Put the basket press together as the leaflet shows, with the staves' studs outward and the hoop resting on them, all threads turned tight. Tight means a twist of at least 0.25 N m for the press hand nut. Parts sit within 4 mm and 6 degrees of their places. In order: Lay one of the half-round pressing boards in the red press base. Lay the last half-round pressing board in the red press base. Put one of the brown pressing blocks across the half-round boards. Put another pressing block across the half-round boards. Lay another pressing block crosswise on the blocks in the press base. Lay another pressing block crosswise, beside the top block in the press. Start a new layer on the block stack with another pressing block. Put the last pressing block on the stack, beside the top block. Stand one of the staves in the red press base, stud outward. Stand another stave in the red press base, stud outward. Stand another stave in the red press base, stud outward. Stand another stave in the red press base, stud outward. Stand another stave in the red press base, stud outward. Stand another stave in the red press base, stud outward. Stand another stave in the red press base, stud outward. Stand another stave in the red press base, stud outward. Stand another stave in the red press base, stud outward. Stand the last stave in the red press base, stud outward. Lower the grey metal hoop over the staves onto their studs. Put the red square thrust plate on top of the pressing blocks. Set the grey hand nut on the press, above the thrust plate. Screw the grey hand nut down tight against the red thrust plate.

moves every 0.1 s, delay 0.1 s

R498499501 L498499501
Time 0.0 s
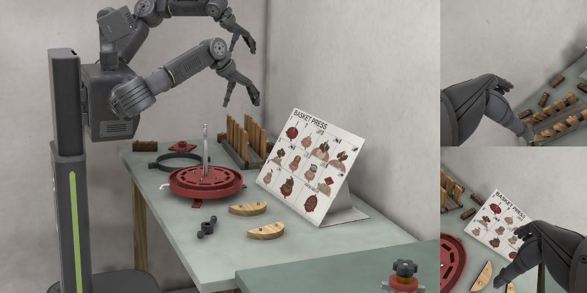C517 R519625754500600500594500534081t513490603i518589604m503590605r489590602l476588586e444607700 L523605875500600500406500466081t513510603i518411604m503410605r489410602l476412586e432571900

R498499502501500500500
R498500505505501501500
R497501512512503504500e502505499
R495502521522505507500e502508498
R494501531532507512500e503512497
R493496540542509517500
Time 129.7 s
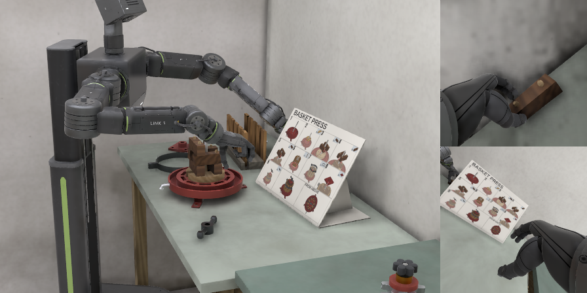C517 R517654697522596517592474530059t512504605i520575605m506575606r491534555l482533550e415612659 L579701861511599505407512464039t513486605i520435605m506435606r492466555l482467550e493621876

L499506501
L499504500
hold
L499501500
hold
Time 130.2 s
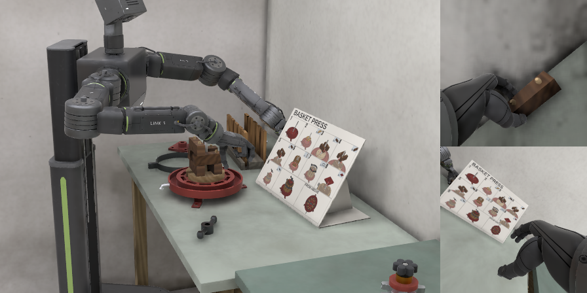C517 R517654697522596517592474530059t512504605i520575605m506575606r491534555l482533550e415612659 L579704861511599505407512464039t513486605i520435605m506435606r492466555l482467550e493623875

hold
hold
Lt500496500i500503500m500504500
Lt500494500i500505500m500506500
Li500505500m500506500
Lt500495500i500505500m500506500
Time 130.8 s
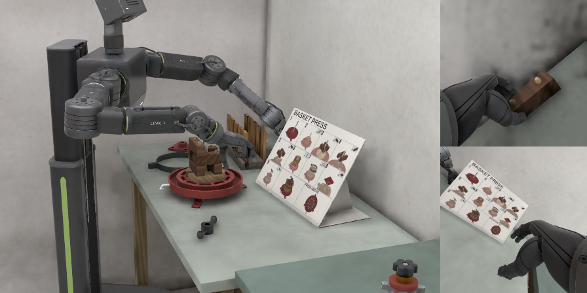C517 R517654697522596517592474530059t512504605i520575605m506575606r491534555l482533550e415612659 L579704861511599505407512464031t513482605i520439605m506439606r492466555l482467550e493623875

Lt500496500i500505500m500506500
Lt500501500i500505500m500501499
Lt500498500i499500500m499502499
Lt501488497i499503499m499506498r500500499
Lt501479494i499507498m499510497r500500497l500500498
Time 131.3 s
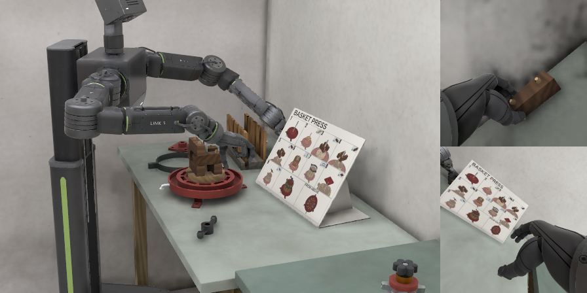C517 R517654697522596517592474530059t512504605i520575605m506575606r491534555l482533550e415612659 L579704861511599505407512464026t513482605i520443606m506443605r492466555l482467550e493623875

Lt502474491i499511496m500513495
L499498501t502476492i499512497l501500498
L499494500r500500498l501500498
L498487500m499513495r500500498
L496479498500504500500r500500498l500500498
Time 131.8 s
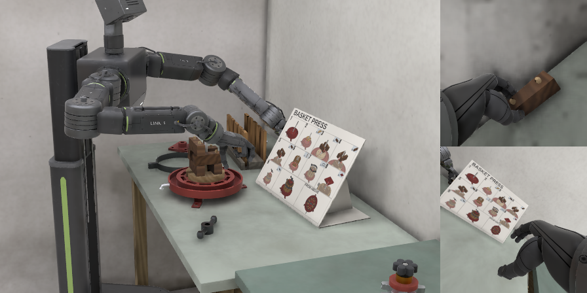C517 R517654697521596517592474530059t512504605i520575605m506575606r491534555l482533550e415612659 L579703861511599505407512464023t513479604i520444605m506444605r492466552l483467547e493623875

L494472496500509500500
L490466491499515500500r500500498l500500498
L485464487499519500500e488472523
L482465483499522500500e488473523
L479467481500523500500r499499498l500499499e487476520
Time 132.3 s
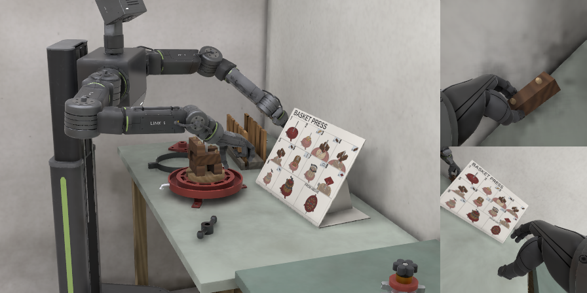C517 R517654697521596517592474530059t512504605i520575605m506575606r491534555l482533550e415612659 L576691857512599503403512480023t513479605i520444605m506444605r492466549l482467544e490616882

L478471479500523500500e485486521
L478473479500524500500e486491519
L479476479500524500500
L479478479500524500500
L479480479499524500500
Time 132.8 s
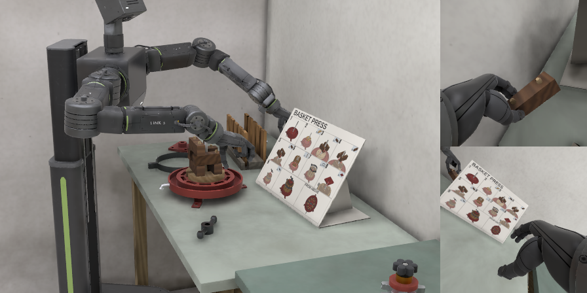C517 R517654697521596517592474530059t512504605i520575605m506575606r491534555l482533550e415611659 L568680849512599499402512513023t513479605i520444605m506444605r491465548l482466543e484609891

L478481479499523500500
L478482479499523500500e492494508
L478483479500523501500
L478484478500524501500
L477485477500524500500
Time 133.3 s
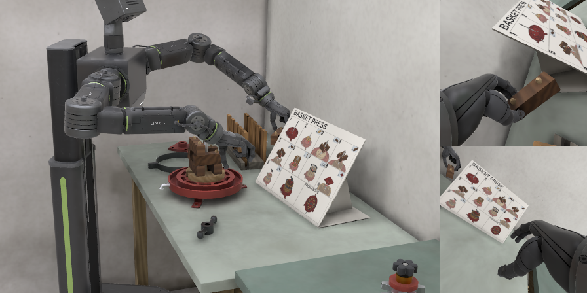C517 R517654697522596517592474530059t512504605i520575605m506575606r491534555l482533550e415612659 L560672840511599495411512544023t513479605i520444605m506444605r491465548l482466543e479605895

L476487476499524500500
L475489475499524500500
L475491474499524501500
L474495473500524501500
L474502473500523500500
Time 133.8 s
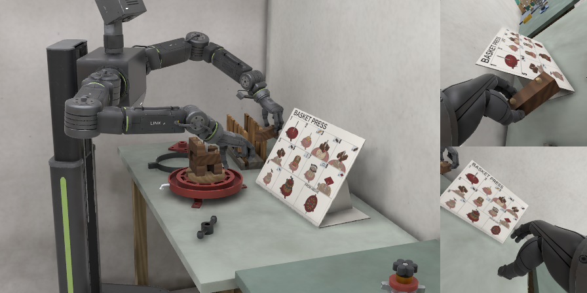C517 R517654697522596517592474530059t512504605i520575605m506575606r491534555l482533550e415612659 L550668829509599492431512571023t513479605i520444605m506444605r491465548l482466543e478603897

L474509474500522500500
L478517479499520500500
L483523484499518500500
L489526490499515500500e508519493
L493526494500513500500
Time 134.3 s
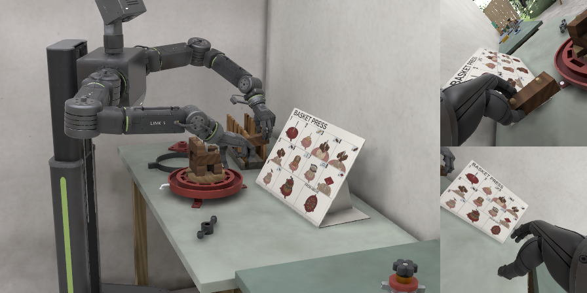C517 R517654697522596517592474530059t512504605i520575605m506575606r491534555l482533550e415612659 L542673820506599490455512588023t513479605i520444605m506444605r491465548l482466543e479609895

L496521497500510500500
L497516499500507500500
L498509500
hold
hold
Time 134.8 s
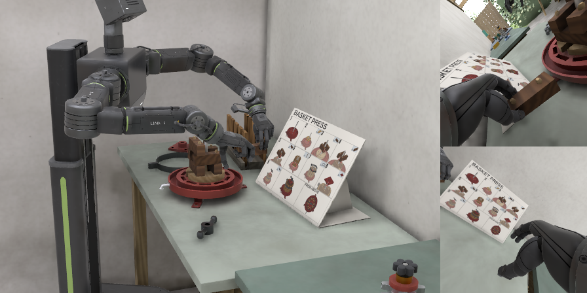C517 R517654697522596517592474530059t512504605i520575605m506575606r491534555l482533550e415612659 L540681819505599489465512593023t513479605i520444605m506444605r491465548l482466543e481615893

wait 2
R499497501 L499496500
R499492501e502493500 L499492500e502492498
R499485501e502486500 L499485500t501476492i498512496m499512496r500499499l500499499e502486498
R499479500e502478500 L499479500e502479498
R499473500e502474500 L499473501e501475499
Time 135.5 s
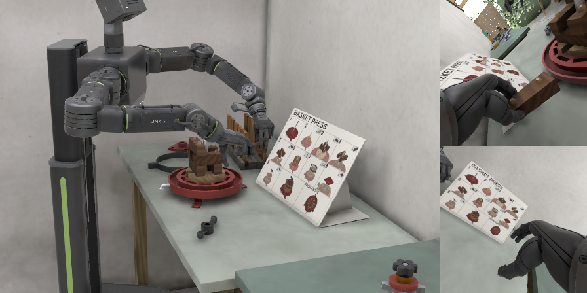C517 R517652697522596517592474530059t512504605i520575605m506575606r491534555l482533550e415610659 L540679818505599489465512593023t513479605i520444605m505444605r491465547l482466543e481613893

R499468501e501472500 L499468501e501471499
R499466501e501472500 L499466501e500470500
R499468501e501473500 L499468501e500472500
R499470500e501473500 L499470501e501473499
R499471500e501473500 L499471500e501474499
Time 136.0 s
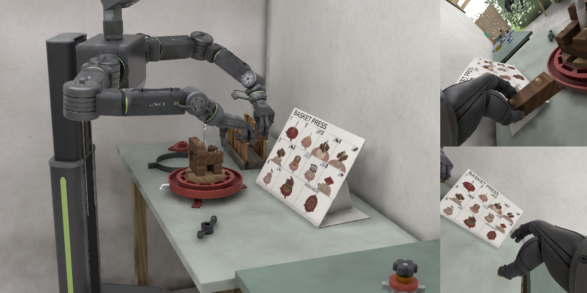C517 R517639697521596517592474530059t512504605i520575605m506575606r491534555l482533550e415599659 L540667819505599489465512593023t512479604i520444605m505444606r491465547l482465543e481601894

R499473501e501473500 L499473500e501474499
R499473501e502473500 L499473500e501474499
R499472501e502473500 L499472501e501473499
R499472501e502473500 L499472501e501473499
R499472501e501473500 L499471501e501473499
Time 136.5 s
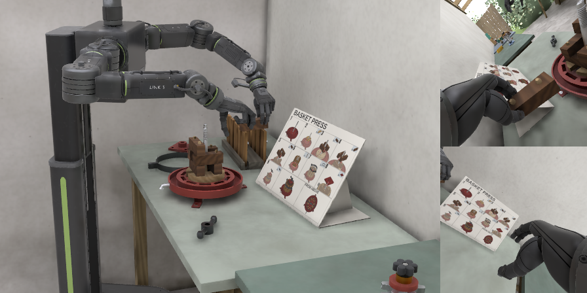C517 R517629697522596517592474530059t512504605i520575605m506575606r491534555l482533550e415588659 L540657818505599489465512593023t512479604i520444605m505444606r491465547l482465543e481590894

R499473501e501473500 L499473500e501474499
R499473501e501473500 L499473500e501474499
R499473500e501473500 L498473500e501474499
R499473500e501473500 L499472501e501473499
R498472500e501473500 L499471501e501473499
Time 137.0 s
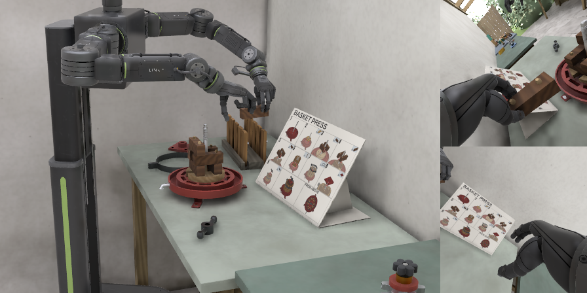C517 R517617697522596517592474530059t512504605i520575605m506575606r491534555l482533550e415577659 L541644818505599489465512593023t512479604i520444605m505444606r491465547l482465543e481579893

R498472501e501473500 L499472501e501473499
R498471501e502473500 L498472500e501474499
R499472501e502473500 L498473500e501474499
R499473501e502473500 L499473501e501474499
R499476501e502473500 L499476501e502475498
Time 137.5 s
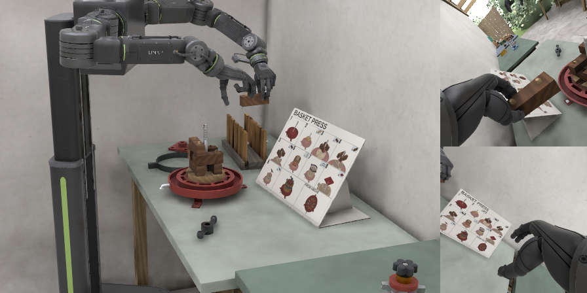C517 R517607697521596517592474530059t512504605i520575605m506575606r491534555l482533550e415565659 L540634818505599489465512593023t512479604i520444605m505444606r491465547l482465543e481568894

R499481501e502476500 L499481501e502478498
R499487501e502483500 L499487500
hold
hold
Lt503475491r500499500
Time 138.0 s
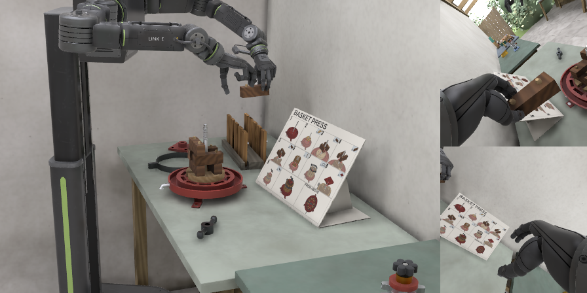C517 R517599697522596517592474530059t512504605i520575605m506575606r491534555l482533550e415557659 L541626818505599489466512593023t512479604i520444605m505444606r491465547l482465543e482559893

hold
L498498501
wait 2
L496499498500502500500
L493500494500504500500
L487501488500508500500
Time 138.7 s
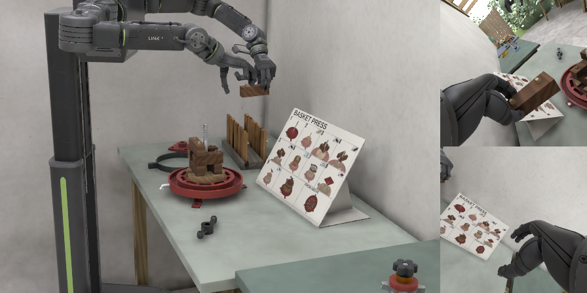C517 R517598697522596517592474530059t512504605i520575605m506575606r491534555l482533550e415557659 L540626818505599489466512593023t512479604i520444605m505444606r492464547l482465543e482559893

L481502482500511500500
L476503477500516500500
L473503473500520501500
L472504472500523501500
L472505472499524501500
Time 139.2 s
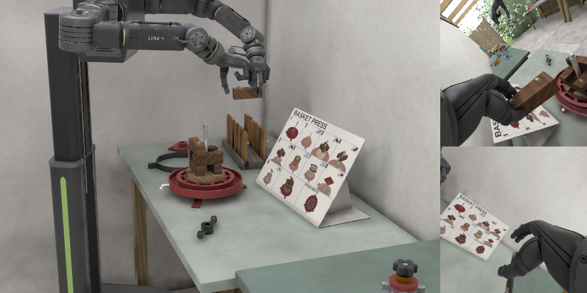C517 R517598697522596517592474530059t512504605i520575605m506575606r491534555l482533550e415557659 L534627812503599489479512597023t512479604i520444605m505444606r492464547l482465543e483561891

L474506473499525500500
L475506474499525500500e514511478
L476506476500525500500e515508476
L476507477500525500500
L476508477500525500500
